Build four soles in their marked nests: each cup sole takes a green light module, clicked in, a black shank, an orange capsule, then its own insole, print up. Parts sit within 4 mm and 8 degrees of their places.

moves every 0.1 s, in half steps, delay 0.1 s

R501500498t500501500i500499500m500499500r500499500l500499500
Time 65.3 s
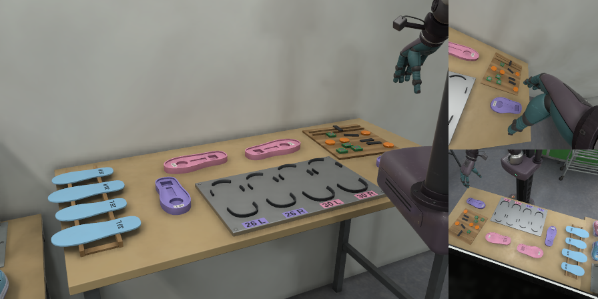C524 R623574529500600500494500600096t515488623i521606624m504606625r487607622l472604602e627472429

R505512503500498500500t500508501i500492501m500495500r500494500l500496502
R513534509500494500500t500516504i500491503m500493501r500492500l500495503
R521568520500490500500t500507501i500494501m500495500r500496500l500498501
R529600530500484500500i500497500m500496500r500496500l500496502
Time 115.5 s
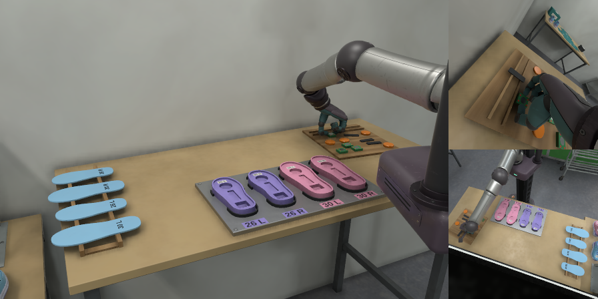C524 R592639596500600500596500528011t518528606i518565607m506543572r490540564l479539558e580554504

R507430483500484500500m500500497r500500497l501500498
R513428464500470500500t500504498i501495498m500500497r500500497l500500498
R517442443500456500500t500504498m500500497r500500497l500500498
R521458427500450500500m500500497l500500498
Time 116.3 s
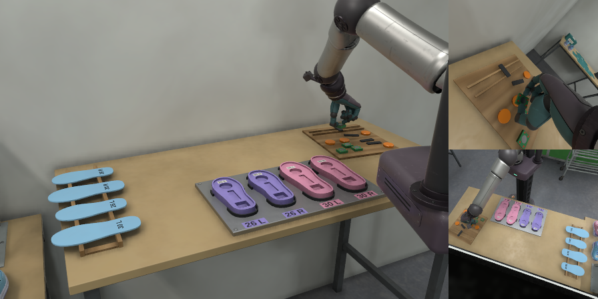C524 R597625581500600500579500562011t517528607i518565608m506544565r490540559l479540553e573524490

R524500410500450500500r500501499l500501499
R525500411500448500500
R525500411500448500500
R525498411500448500500
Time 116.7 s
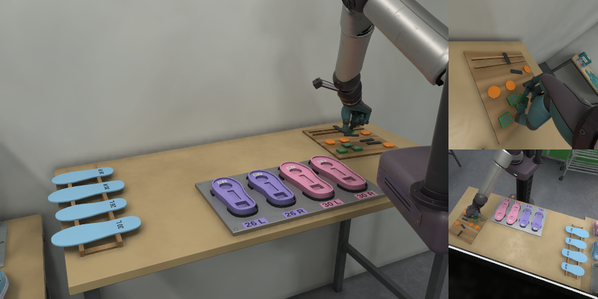C524 R600625567500600500558500582011t517528607i518565608m506544564r490541558l478541552e574512482

R525498411500450500500
R524498410500450500500
R525498411500450500500
R525498413499448502500e534466487
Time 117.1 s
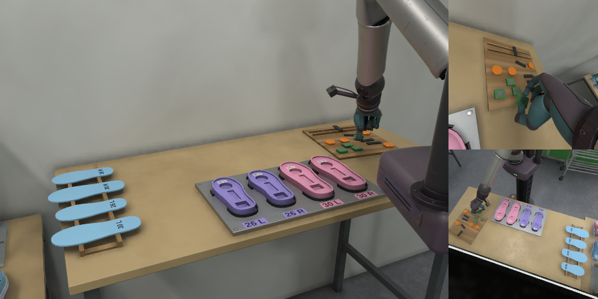C524 R604625553500600500533500595011t517528607i518565608m506544564r490541558l478541552e577503477

R525498416499450502500e534470491
R523500419499452502500e531476497
R519500431500460500500
R515500447500470500500
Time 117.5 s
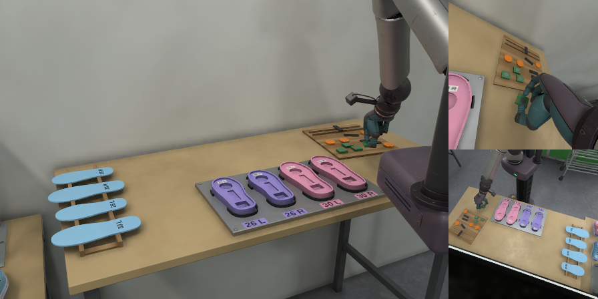C524 R607625539500600500505500600011t517528607i518565608m506544564r490541558l478541552e582498475

R509498466500482500500
hold
hold
hold
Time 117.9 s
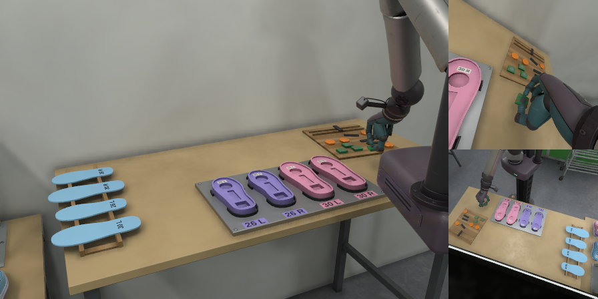C524 R609625534500600500495500600011t517528607i518565608m506544564r490541558l478541552e585496475

R503500499
hold
B498499504
B493496516
B486491534
B480485551
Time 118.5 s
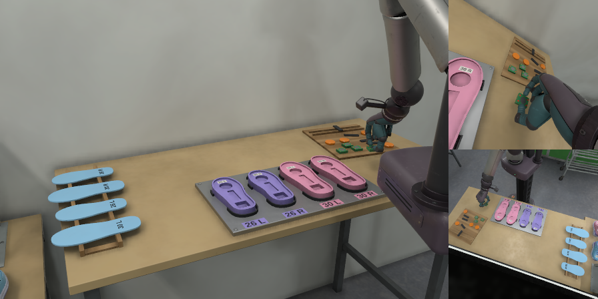C524 R607625533500600500493500600011t517528607i518565608m506544564r490541558l478541552e584496473

B475482563
B473480569
B473480569
B475481564
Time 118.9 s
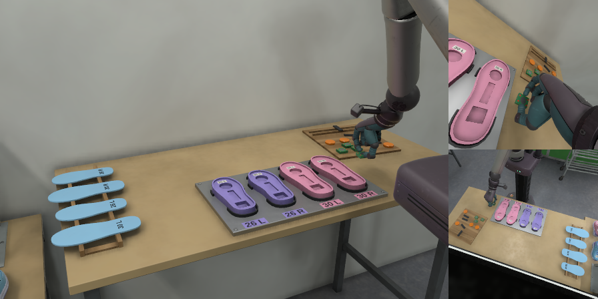C524 R595625520500600500477500597011t517528607i518565608m506544564r490541558l478541552e582496457

B479485554
B485489539
B492494521
hold
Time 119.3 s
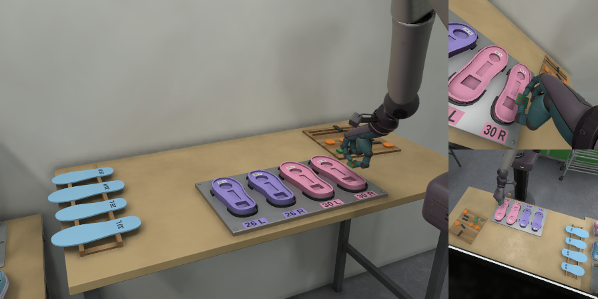C524 R586625506500600500462500592011t518528607i518565608m506544564r490541558l478541552e583497442

hold
hold
hold
hold
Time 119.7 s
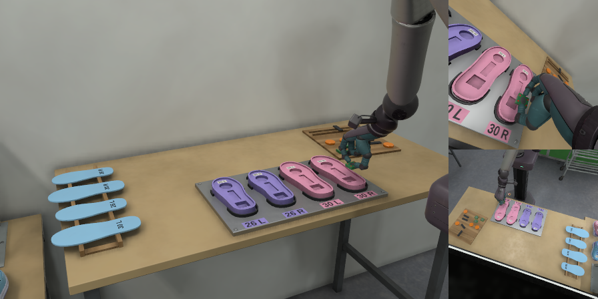C524 R585625505500600500461500592011t518528607i518565608m506544564r490541558l478541552e583497441

R502514496
R498530495500498500500
R498540495
R499538497
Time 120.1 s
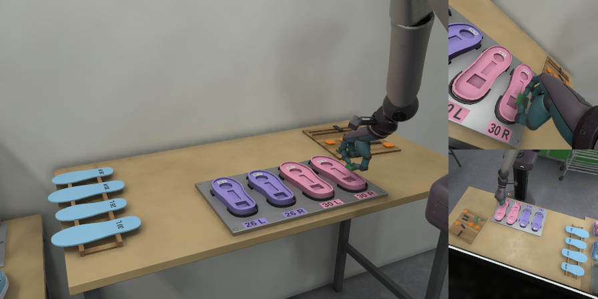C524 R585627505500600500461500592011t518528607i518565608m506544564r490541558l478541552e581498442

R501528498
R503520499
hold
hold
